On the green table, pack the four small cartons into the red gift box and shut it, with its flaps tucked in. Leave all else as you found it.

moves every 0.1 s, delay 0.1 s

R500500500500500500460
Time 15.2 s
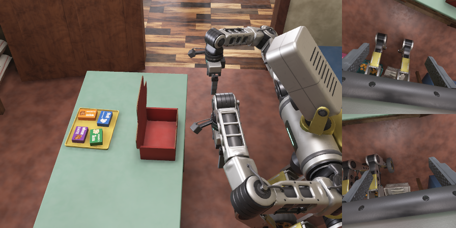C545 R538754547500600500493500600110e594725584 L536744450500600500493500600110e547700379

R495496502500500502460
R487489505500500506460
R476480509499500511483
R466473512499500515500e495493499
R465472513499500515500e493493498
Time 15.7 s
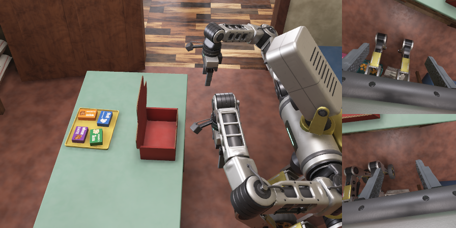C545 R528747550486599499493500600064e593723583 L536744450500600500493500600110e547700379

R472479510499500511500e494496499
R483486506500500507500e496497499
Re499499500
R499499501500500501500
hold
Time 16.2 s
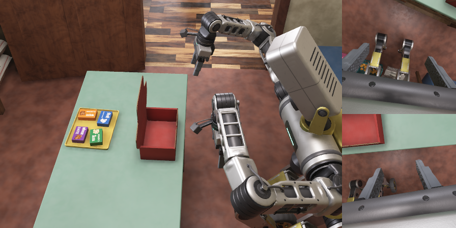C545 R520740553475597498493500600064e591721583 L536744450500600500493500600110e547700379

hold
hold
B500500499
B500500494
B500500486
B500500476
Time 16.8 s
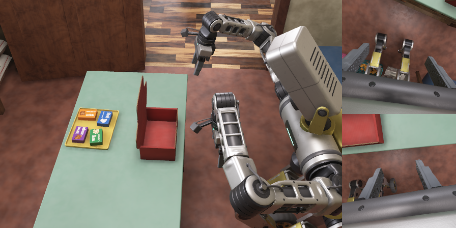C545 R522740555475597499495500600064e594721584 L536744451500600500495500600110e545700380

B500500466
R501500500 L500500501 B500500456
B500500448
R501500501 B500500441
B500500434
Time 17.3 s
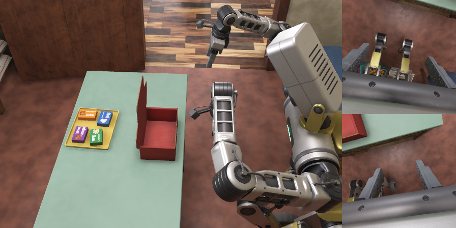C545 R541740570475597503512500599064e616721586 L536744466500600500512500599110e534700394

B500500429
B500500424
B500500421
B500500419
B500500418
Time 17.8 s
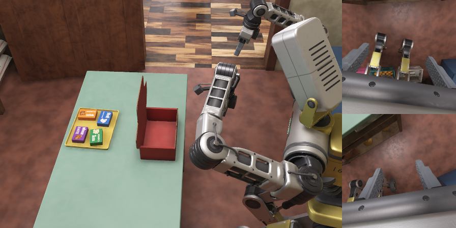C545 R576740588476597510539500592064e653722583 L542744489500600500539500592110e520700421

B500500418
B500500420
B500500423
B500500427
B500500432
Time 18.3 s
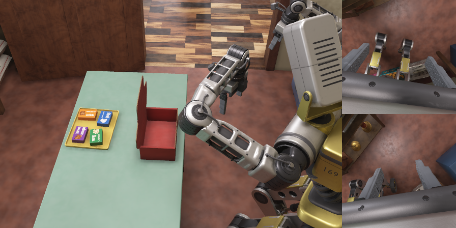C545 R613740595480597516562500578064e682722571 L554744509500600500562500578110e515700446

B500500438
B500500445
B500500453
B500500461
R499500500 B500500471
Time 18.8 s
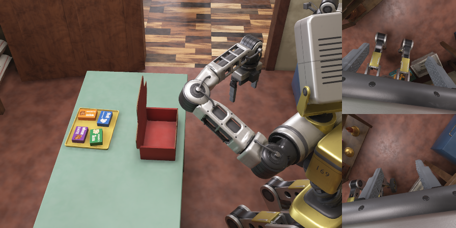C545 R644740594484597520578500563064e708722553 L567744522500600500578500563110e516700473

B500500481
R499500500 B500500491
R499500500 L499500499 B503500495
B511500491
B522500482
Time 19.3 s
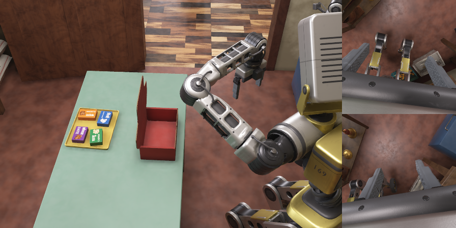C545 R649740593485597521581500559064e712721550 L569744525500600500581500559110e515700479

R499501502500500500500 B533499473
R500501501 L500501502 B542499466
B550498459
R501500500 B556498453
B562497449
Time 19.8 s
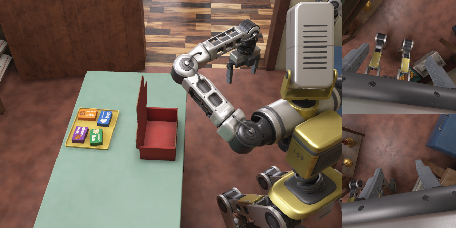C545 R654740608488597523588500548064e711721556 L567744551500600500588500548110e507700512

B566497446
B568496444
L501500500 B569496443
B568496443
B566497445
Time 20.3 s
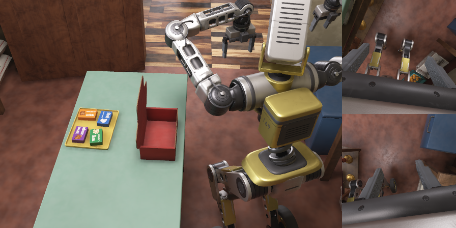C545 R667740629493597525596500529064e711722567 L569744592500600500596500528110e503700566

B561497449
B555497454
B548498460
B541499467
B531499474
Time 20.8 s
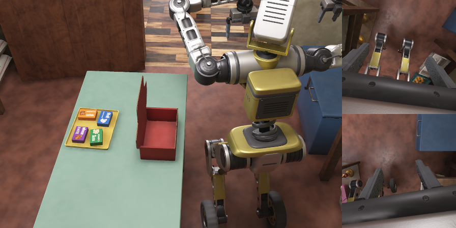C545 R679740643497597525599500513064e713722574 L577744622500600500599500512110e507700607

B521500482
R500500500 L499499499 B511500491
R499499500 B503500499
B499500505
B499500510
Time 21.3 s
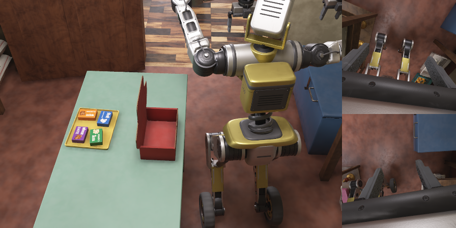C545 R682740646497597525600500510064e714721577 L579744628500600500600500510110e508700615

B500500515
B501500520
R499500500 B501500525
B500500530
B500500535
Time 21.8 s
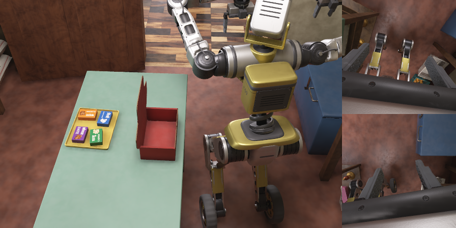C545 R673740654495597525598500518064e710721587 L572744627500600500598500518110e503700609

R500500500 B500500540
B500500544
B500500548
B500500552
R499500501 L499500500 B500500557
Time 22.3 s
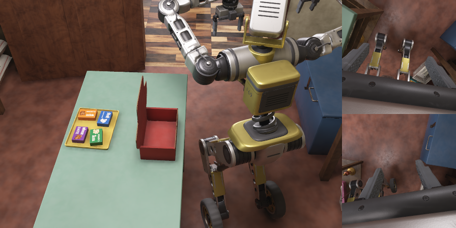C545 R653740667491597524594500534064e701721607 L558744624500600500594500534110e493700594

B500500560
B500500564
B500500567
B500500571
B500500574
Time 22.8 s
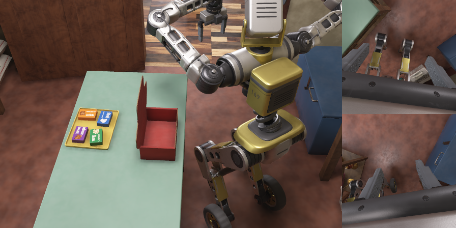C545 R621740679486597521583500556064e682721633 L539744614500600500583500555110e483700569

B500500576
B500500578
B500500581
B500500583
B500500584
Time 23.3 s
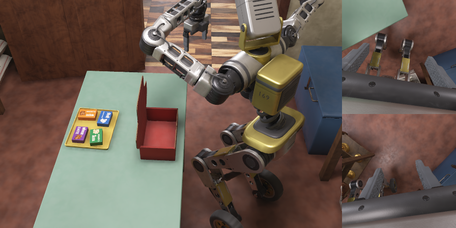C545 R580740683480597516563500577064e652721657 L521744597500600500563500577110e480700538

B500500586
B500500587
B500500588
B500500588
B500500588
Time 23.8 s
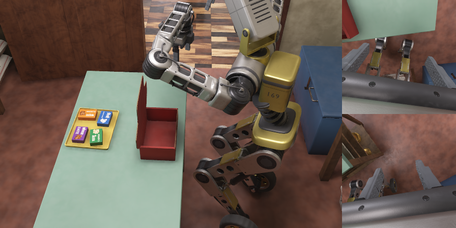C545 R536740674476597509535500594064e613721672 L507744573500600500535500594110e488700504

B500500588
B500500588
B500500587
B500500586
B500500585
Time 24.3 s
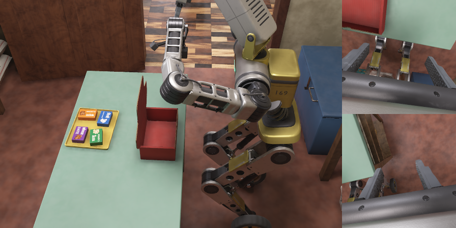C545 R497740650475597501503500600064e570721673 L502744546500600500503500600110e506700474

B500500583
B500500581
B500500579
B500500577
B500500574
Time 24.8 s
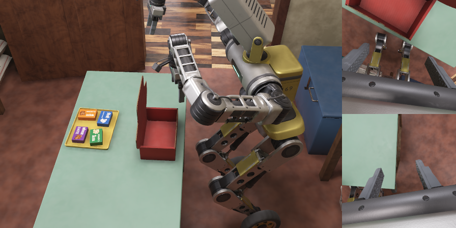C545 R469740619475597493473500596064e532721662 L505744520500600500474500596110e530700453

B500500571
B500500568
B500500565
B500500561
B500500557
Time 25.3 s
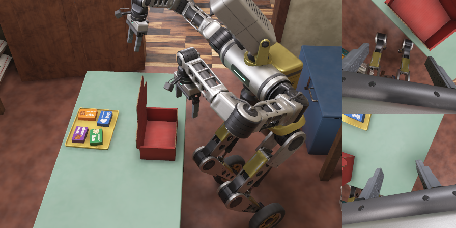C545 R454740587478597487450500587064e505721645 L513744501500600500451500587110e554700442

B500500554
B500500550
B500500545
R500500501 B500500540
L500500501 B500500536
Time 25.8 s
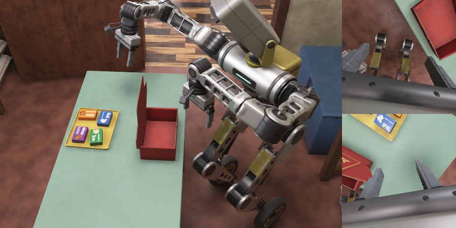C545 R448740563480597484436500577064e488721629 L522744488500600500436500577110e573700438

B500500531
B500500526
B500500521
B500500516
R500500501 B500500511
